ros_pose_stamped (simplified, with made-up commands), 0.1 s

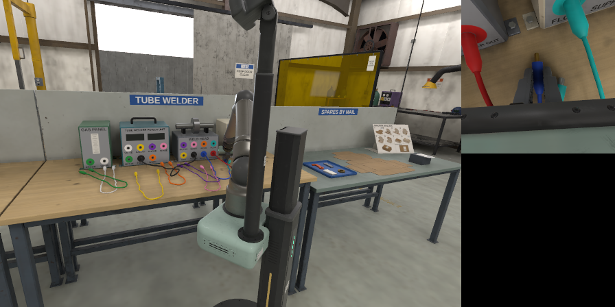R 448 -543 16, 37 -44 -82, -77 -64 0, 13. Base. Camera -348 832 530, 46 -84 -28, -87 -49 5
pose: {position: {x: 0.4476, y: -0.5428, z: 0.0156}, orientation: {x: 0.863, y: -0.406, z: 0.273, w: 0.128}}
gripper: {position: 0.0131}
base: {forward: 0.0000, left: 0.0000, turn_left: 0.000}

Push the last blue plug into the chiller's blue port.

pose: {position: {x: 0.4455, y: -0.5423, z: 0.0246}, orientation: {x: 0.864, y: -0.404, z: 0.272, w: 0.126}}
gripper: {position: 0.0000}
base: {forward: 0.0001, left: -0.0001, turn_left: 0.000}
